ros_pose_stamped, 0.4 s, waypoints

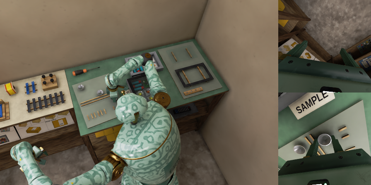R 463 -156 833, 0 -1 -100, -68 73 0, 42. L 525 440 880, -1 -1 -100, -1 100 -1, 110. Base. Camera -64 423 2138, 27 -46 -85, -82 -57 5
right_pose: {position: {x: 0.4632, y: -0.1562, z: 0.8327}, orientation: {x: 0.368, y: -0.930, z: 0.003, w: 0.003}}
right_gripper: {position: 0.0423}
left_pose: {position: {x: 0.5252, y: 0.4397, z: 0.8798}, orientation: {x: 0.004, y: -1.000, z: 0.005, w: 0.003}}
left_gripper: {position: 0.1100}
base: {forward: 0.0000, left: 0.0000, turn_left: 0.000}

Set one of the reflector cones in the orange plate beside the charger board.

right_pose: {position: {x: 0.4640, y: -0.1574, z: 0.8506}, orientation: {x: 0.368, y: -0.930, z: 0.003, w: 0.003}}
right_gripper: {position: 0.0377}
base: {forward: -0.0001, left: 0.0000, turn_left: 0.000}
